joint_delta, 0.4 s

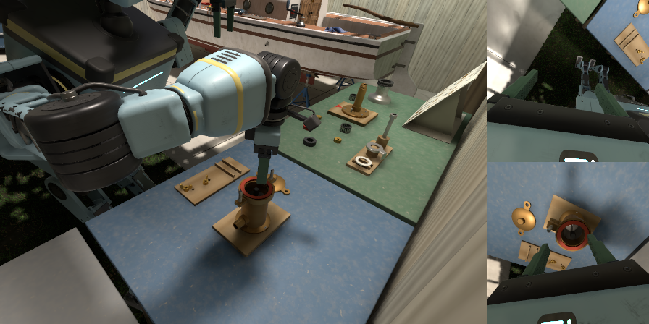R joints 131 26 -94 90 -77 93 -128, 526 -111 182, 0 0 -100, 20 -98 -1, 73. L joints 43 118 29 124 -39 108 -135, 253 350 367, 0 0 -100, 0 -100 0, 110. Torso joints 409. Base. Camera 605 -567 536, -21 77 -60, 95 30 5

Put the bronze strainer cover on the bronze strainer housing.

R501351516379507511467468 L501502502497502501499500 T498 B500500500
